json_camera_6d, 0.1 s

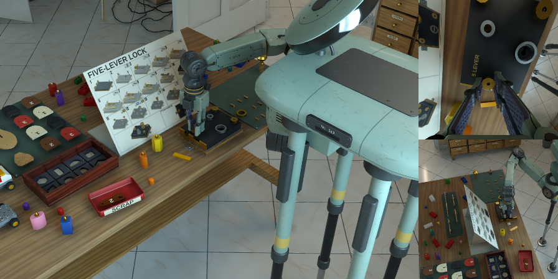R -48 -42 1804, 1 78 63, 84 34 -43, 23. Base. Camera 1960, 0 -78 -63
{"arm": {"position": [-0.048, -0.042, 1.804], "rotation": [0.542, -0.528, 0.654, 0.841, 0.336, -0.425], "gripper": 0.023}, "base": [0.000, 0.000, 0.000]}

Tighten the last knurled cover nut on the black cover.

{"arm": {"position": [-0.048, -0.042, 1.804], "rotation": [0.541, -0.528, 0.654, 0.841, 0.336, -0.425], "gripper": 0.014}, "base": [0.000, 0.000, 0.000]}
